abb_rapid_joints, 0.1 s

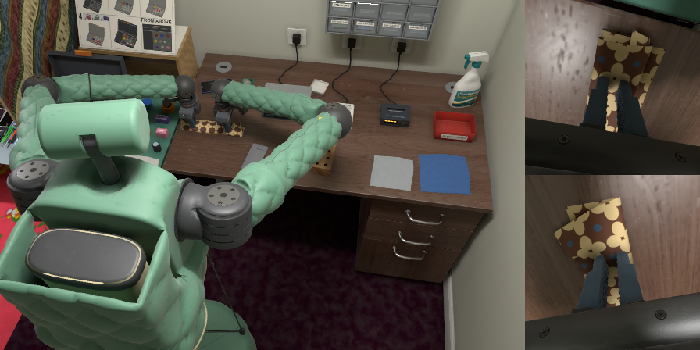R joints 74 28 -98 93 74 -76 -23, 774 -35 192, 0 0 -100, -100 0 0, 12. L joints 75 35 -99 95 75 -74 -26, 776 115 192, 0 0 -100, 100 0 0, 12. Torso joints 699. Base. Camera -483 -491 1673, 57 15 -81, 19 -98 -5
T_ROB_R: MoveAbsJ [74.2,28.3,-97.7,92.6,74.4,-75.5,-22.8], vmax, fine, tool0;
T_ROB_R: g_MoveTo 12.3;
T_ROB_L: MoveAbsJ [75.4,35.0,-99.3,95.1,75.2,-73.6,-26.4], vmax, fine, tool0;
T_ROB_L: g_MoveTo 11.6;
Set_torso [698.9];
Set_base [0.0,0.0,0.0];

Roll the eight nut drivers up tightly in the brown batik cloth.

T_ROB_R: MoveAbsJ [74.1,28.2,-97.7,92.6,74.3,-75.5,-22.7], vmax, fine, tool0;
T_ROB_L: MoveAbsJ [75.3,35.1,-99.4,95.1,75.1,-73.5,-26.5], vmax, fine, tool0;
